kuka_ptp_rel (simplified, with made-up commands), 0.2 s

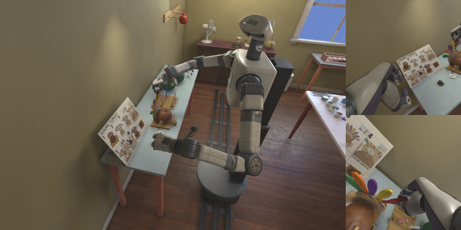R joints 62 35 -72 98 29 -82 62, 625 -164 939, 4 -14 -99, 99 -9 5, 0, tips 15 39 124, 24 54 125, 7 54 125, -10 43 56, -22 42 51. L joints -6 46 35 104 89 -74 -20, 470 441 1026, 22 -41 -88, -91 25 -34, 13, tips 17 -27 106, 18 -66 108, 7 -44 74, -10 -41 66, -21 -39 60. Torso joints 743. Base. Camera 349 1047 1708, 9 -77 -63, -99 -15 4

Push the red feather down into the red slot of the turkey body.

R: PTP_REL {A1 0.22, A2 0.32, A3 0.31, A4 0.48, A5 0.34, A6 -0.38, A7 -0.22}
R: SET_middle({middle_x 0.0, middle_y -1.0, middle_z -0.7})
L: PTP_REL {A1 -0.11, A2 -0.05, A3 0.13, A4 0.11, A5 0.02, A6 -0.03, A7 -0.01}
L: GRIP(12.8)
